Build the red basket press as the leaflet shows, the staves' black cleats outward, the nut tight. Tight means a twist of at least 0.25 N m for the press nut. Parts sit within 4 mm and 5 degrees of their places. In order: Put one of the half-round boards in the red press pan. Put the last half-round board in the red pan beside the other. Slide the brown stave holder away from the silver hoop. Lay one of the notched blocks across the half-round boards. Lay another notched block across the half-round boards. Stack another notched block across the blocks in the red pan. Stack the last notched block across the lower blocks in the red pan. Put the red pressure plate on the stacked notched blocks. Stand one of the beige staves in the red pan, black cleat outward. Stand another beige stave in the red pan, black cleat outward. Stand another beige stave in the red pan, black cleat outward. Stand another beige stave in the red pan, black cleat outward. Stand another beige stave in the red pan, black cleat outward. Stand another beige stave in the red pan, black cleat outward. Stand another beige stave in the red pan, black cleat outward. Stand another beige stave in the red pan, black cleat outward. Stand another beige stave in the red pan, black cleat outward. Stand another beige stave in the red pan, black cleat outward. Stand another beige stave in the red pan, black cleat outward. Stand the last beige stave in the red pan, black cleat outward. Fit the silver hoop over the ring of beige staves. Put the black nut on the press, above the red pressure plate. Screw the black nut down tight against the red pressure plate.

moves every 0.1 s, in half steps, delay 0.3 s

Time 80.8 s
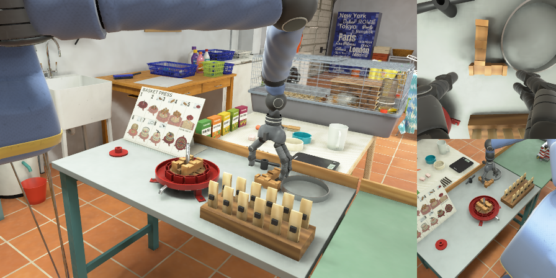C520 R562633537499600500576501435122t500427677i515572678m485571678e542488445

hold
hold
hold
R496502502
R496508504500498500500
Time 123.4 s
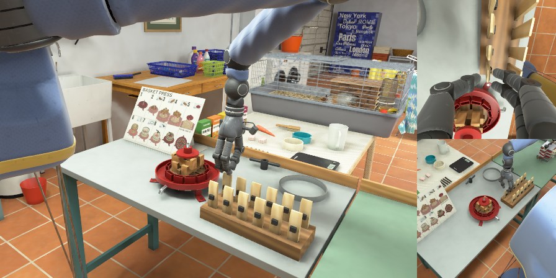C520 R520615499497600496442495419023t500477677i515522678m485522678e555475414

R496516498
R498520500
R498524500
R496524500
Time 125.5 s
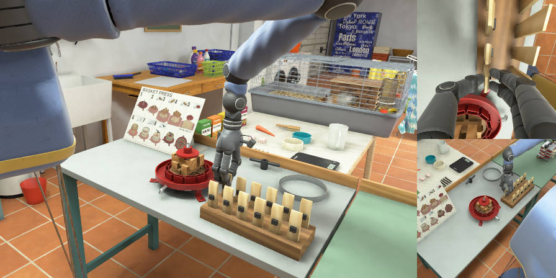C520 R519625498497600496442495419007t500485677i515514679m485514678e555482416

R498496500i500479490m500479490
R498492500t500526486
R498478500
R496460502e496474496
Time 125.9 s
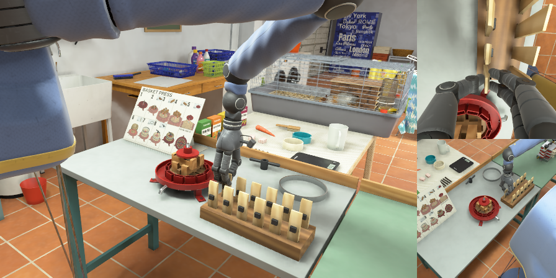C520 R519625498496600496442495419004t500487676i515513678m485513677e555482416

R493436505500502500500
R491414509500508500500
R483410522500524500500
R473420541498544500500e489464523
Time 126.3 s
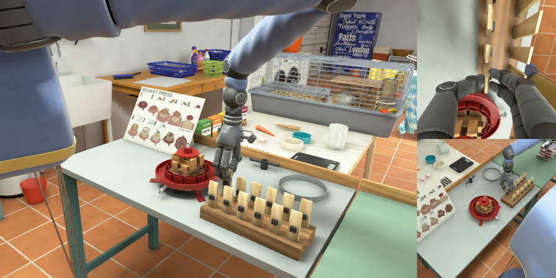C520 R519620498497600496442495419004t500487676i515513678m485513677e555479415

R459436560498562500500e489476543
R454448573498576500500e490492553
R449456577500584500500e492504551
R447458579500586500500e490504557
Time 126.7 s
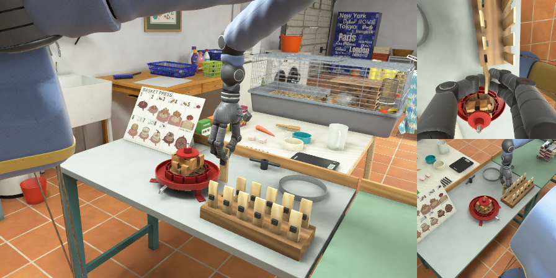C520 R515603504496600497425495434004t500487676i515513678m485513677e553469415

R447458579500586500500e490506557
R447458579500586500500e488506559
R447458579500586500500e486504559
R447460579502586500500e481504562
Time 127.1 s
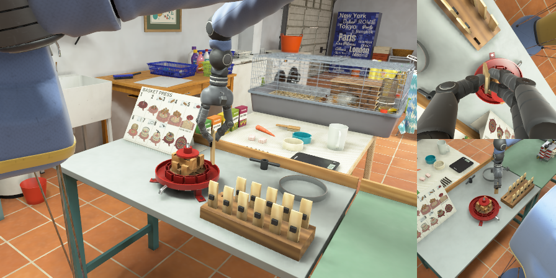C520 R505593520495600499401494489004t500487676i515513678m485513677e551467427

R447468579502586500500e481512564
R447480577500584500500e478516570
R447498577500584500500e470502577
R449518577502582498500e463500582
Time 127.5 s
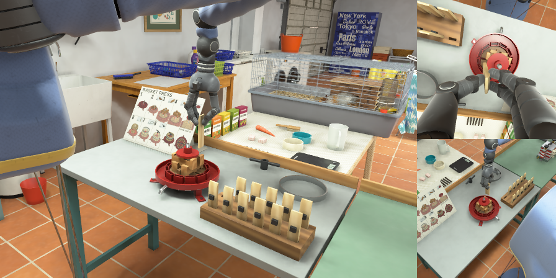C520 R494585537495600503414494550004t500487676i515513678m485513677e547467441

R454542567502574498500e470522573
R464566550502558500500e482556558
R476578532502540500500e489568543
R488574515502520498500e497560524
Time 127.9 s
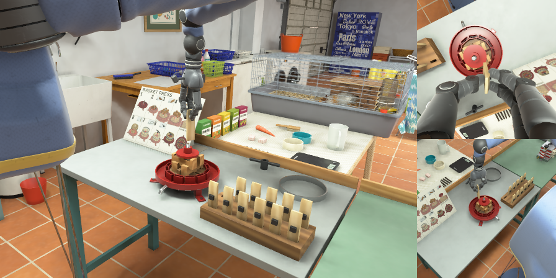C520 R484587553498600505458494590004t500487676i515513678m485513677e540468458

R493556505502508498500e498544514
R496532500
R498510500
hold
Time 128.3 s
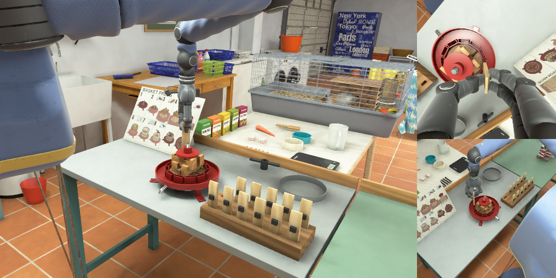C520 R480602559499600506482494598004t500487676i515513678m485513677e536479469

R496500500
hold
hold
hold
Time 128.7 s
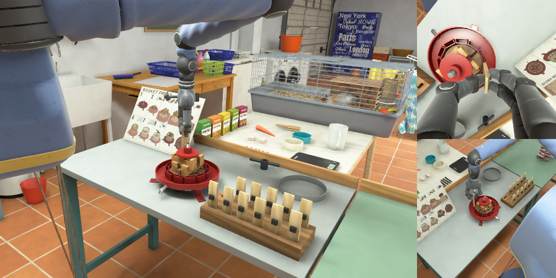C520 R480605560499600506482494598004t500487676i515513678m485513677e536482470

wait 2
R498500500502502500500
R498504500
R498512500
R498520500
R496524500
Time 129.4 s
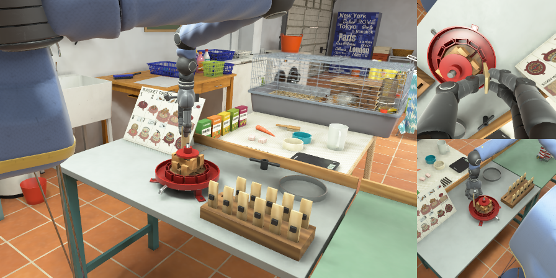C520 R480606559499600507483493598004t500487676i515513678m485513677e537482469

R496524500
R498514500
hold
hold
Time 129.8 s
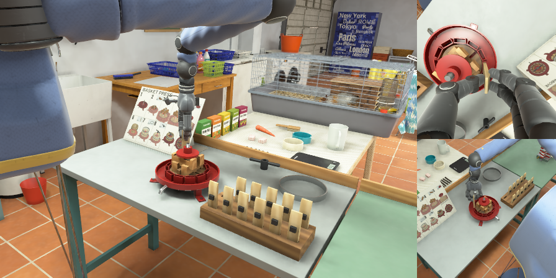C520 R480610559499600507483493598004t500487676i515513678m485513677e537486469

hold
R496510502
R496520502
R496522500
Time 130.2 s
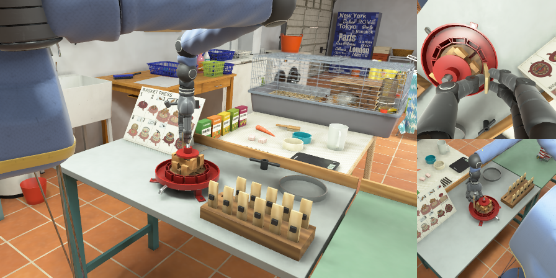C520 R480612559499600507483493598004t500487676i515513678m485513677e537487469

R498518500
Re498504504
hold
R496498500
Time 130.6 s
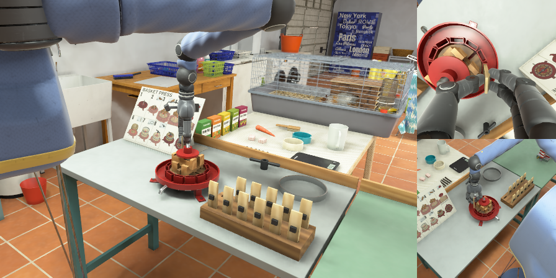C520 R480616559499600507483493598004t500487676i515513678m485513677e537490470

hold
Rt500519491i500484493m500484493
R498496502t500507497i500494498m500494498
R496494504t500499500i500501500m500501500
R496490504t500498500i500502500m500502500
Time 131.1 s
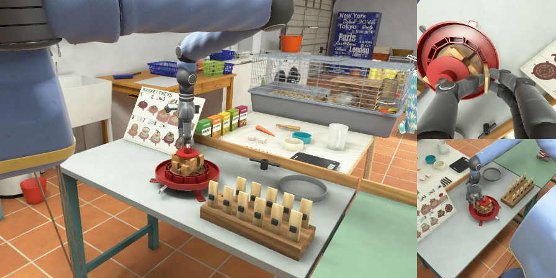C520 R480617559499600507483493598004t500487676i515513678m485513677e537490470

R496482502t500497500i500503500m500503500
R498460500t500496500i500504500m500504500
R498438496500498500500t500494500i500506500m500506500
R503424486500488500500e506450479
